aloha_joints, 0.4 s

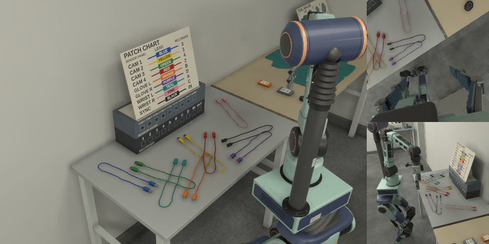R joints 33 5 -11 102 2 73 -43, 333 -278 331, 1 0 -100, -2 -100 0, 125. Torso joints 330. Base. Camera -663 936 1149, 70 -44 -57, -53 -85 0
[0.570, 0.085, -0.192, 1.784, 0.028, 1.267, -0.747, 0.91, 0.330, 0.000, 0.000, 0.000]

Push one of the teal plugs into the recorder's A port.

[0.438, -0.024, -0.089, 2.051, 0.043, 1.028, -0.400, 0.47, 0.330, 0.000, 0.000, 0.000]
